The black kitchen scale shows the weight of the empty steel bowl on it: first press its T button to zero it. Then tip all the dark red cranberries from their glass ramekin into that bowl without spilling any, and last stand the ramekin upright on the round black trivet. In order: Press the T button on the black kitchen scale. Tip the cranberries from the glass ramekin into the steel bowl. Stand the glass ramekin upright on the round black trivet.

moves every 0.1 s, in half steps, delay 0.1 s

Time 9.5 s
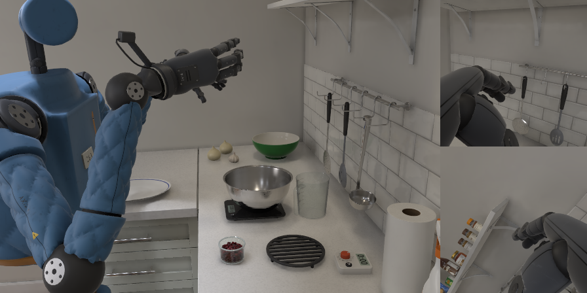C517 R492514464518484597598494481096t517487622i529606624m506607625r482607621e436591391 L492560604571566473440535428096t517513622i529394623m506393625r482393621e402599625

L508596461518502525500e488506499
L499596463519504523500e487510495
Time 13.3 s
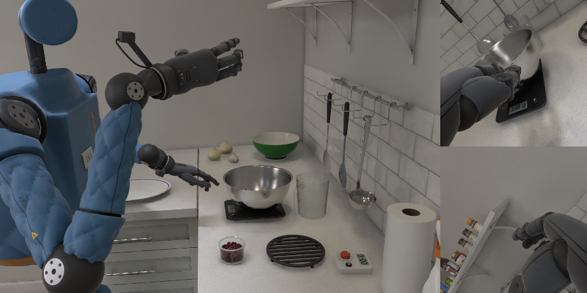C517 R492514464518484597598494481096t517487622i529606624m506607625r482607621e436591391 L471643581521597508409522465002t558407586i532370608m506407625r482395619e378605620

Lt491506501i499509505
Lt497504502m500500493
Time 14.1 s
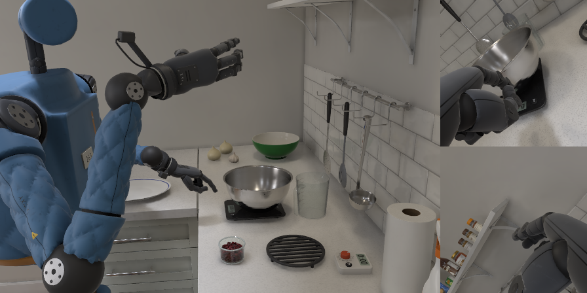C517 R492514464518484597598494481096t517487622i529606624m506607625r482607621e436591391 L474647582521597508409522465000t535423595i529390621m506460565r487463560e379606619

L545566517e527516484
L538564514e521518481
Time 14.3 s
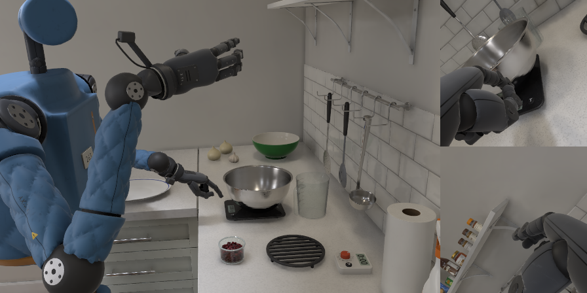C517 R492514464518484597598494481096t517487622i529606624m506607625r482607621e436591391 L479654584520598508409522465000t535423594i529390621m506460564r487462560e382608618

L524554510e515516481
L513542505e508510483
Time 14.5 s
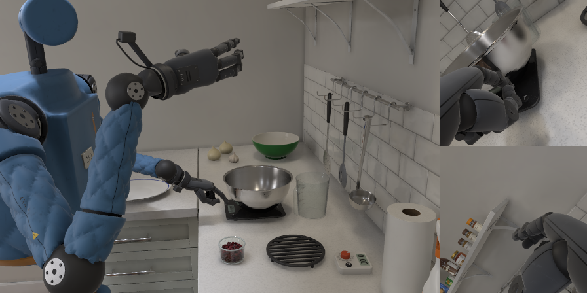C517 R492514464518484597598494481096t517487622i529606624m506607625r482607621e436591391 L484661586520598508409522465000t535423594i529390621m506460564r487462560e385610615

L503530503e503508486
L500522502e500508490
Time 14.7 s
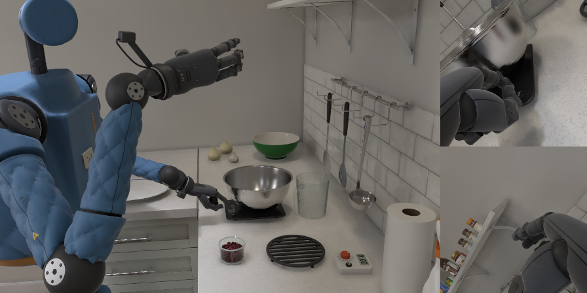C517 R492514464518484597598494481096t517487622i529606624m506607625r482607621e436591391 L486666587520598508409522465000t535423594i529390621m506460564r487462560e386611613

L498520500e502508492
L498518500e502506492
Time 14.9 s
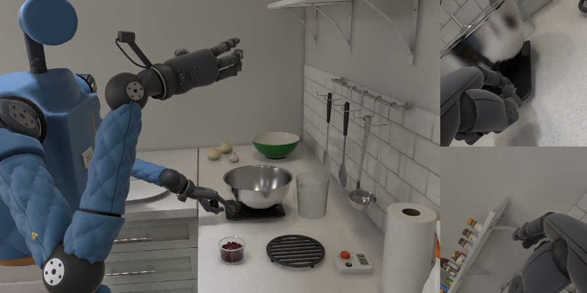C517 R492514464518484597598494481096t517487622i529606624m506607625r482607621e436591391 L486669587521598508409522465000t535423594i529390621m506460564r487462560e386612612

L498516501e502504492
L498512500
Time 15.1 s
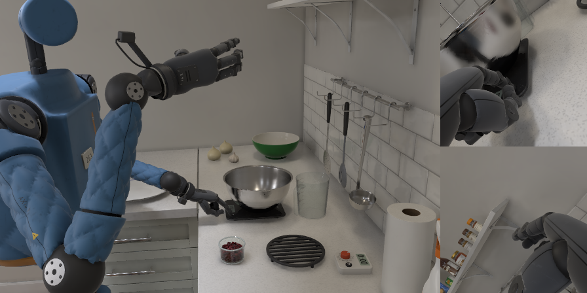C517 R492514464518484597598494481096t517487622i529606624m506607625r482607621e436591391 L486671587521597508409522465000t535423594i529390621m506460564r487462560e386613612

hold
Li500501500
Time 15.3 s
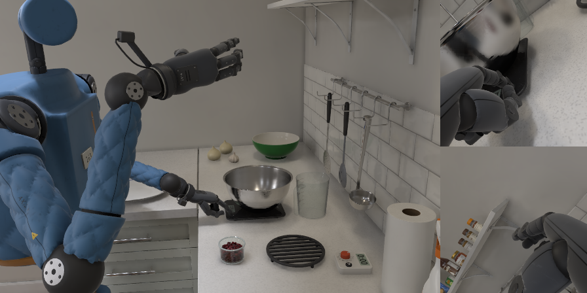C517 R492513464518484597598494481096t517487622i529606624m506607625r482607621e436591391 L486672587522597508409523465000t535423594i530389620m506460564r487462560e386613611

L498506501
hold
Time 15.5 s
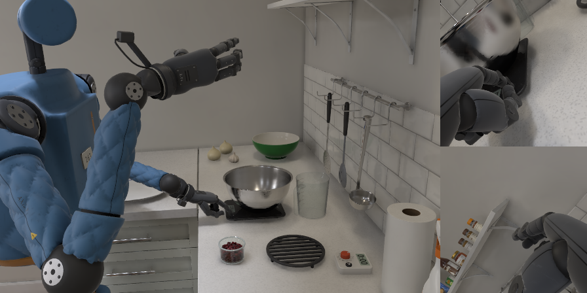C517 R492514464518484597598494481096t517487622i529606624m506607625r482607621e436591391 L486672587522597508409524465000t535423594i530389620m506460564r487462560e386613611

L496498501
L496486501i500502501
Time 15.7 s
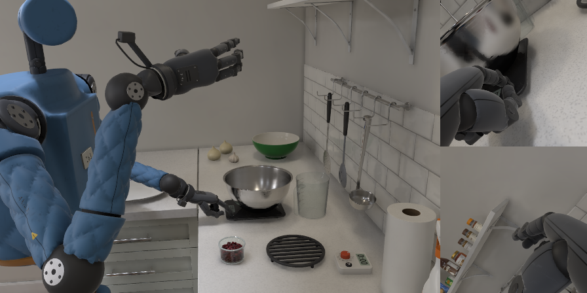C517 R492514464518484597598494481096t517487622i529606624m506607625r482607621e436591391 L486672587522597508409524465000t535423594i530389620m506460564r487462560e386613611

L493464494
L485438484i500502501
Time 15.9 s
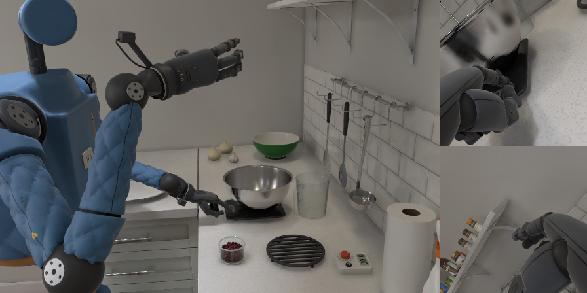C517 R492514464518484597598494481096t517487622i529606624m506607625r482607621e436591391 L486671587522597508409523465000t535423594i530389620m506460564r487462560e385613611

L481424470496500501500
L483424451485502501500i500499500e506492510
